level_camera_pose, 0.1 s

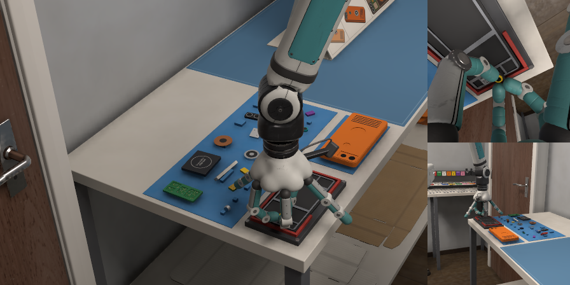R 70 845 983, 0 100 0, -53 0 -85, 11, tips 0 -14 133, 110 -36 132, 8 11 133, -8 11 134, -110 -36 132. Base. Camera 874, -4 57 82, 100 6 0
R517711496500600500447500415011t500500500i500500500m500500500r500500500l500500500 B500500500

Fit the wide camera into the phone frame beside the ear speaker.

R517712496500600500444500417009t500501499m499498499r501498499
